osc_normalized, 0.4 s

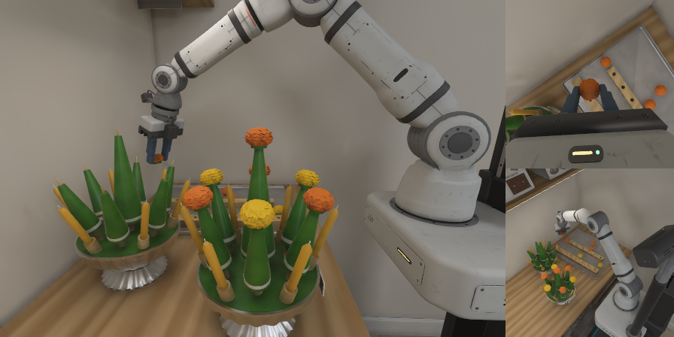R 739 -157 994, 30 -17 -94, -49 -87 0, 38. Base. Camera 441 547 1156, 3 -96 -26, -100 -4 0

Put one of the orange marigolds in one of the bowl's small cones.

[0.194, 0.506, 0.271, 0.081, 0.070, 0.336, 0.37, 0.000, 0.000, 0.000]
